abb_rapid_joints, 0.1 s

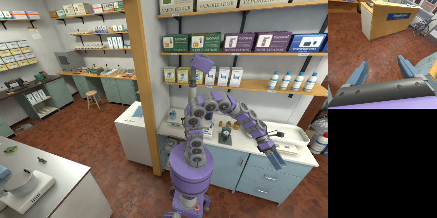R joints -15 -3 4 33 -78 20 -98, 461 -119 572, 54 -64 -54, -51 -76 40, 84. Torso joints 177. Base. Camera 62 -704 1231, -29 79 -54, 95 30 -7
MoveAbsJ [-14.7,-3.0,3.9,33.0,-77.8,19.5,-97.9], vmax, fine, tool0;
g_MoveTo 83.8;
Set_torso [177.1];
Set_base [0.0,0.0,0.0];

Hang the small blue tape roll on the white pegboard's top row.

MoveAbsJ [-14.6,-3.0,4.0,33.0,-77.8,19.5,-98.0], vmax, fine, tool0;
Set_base [45.2,-8.9,0.6];
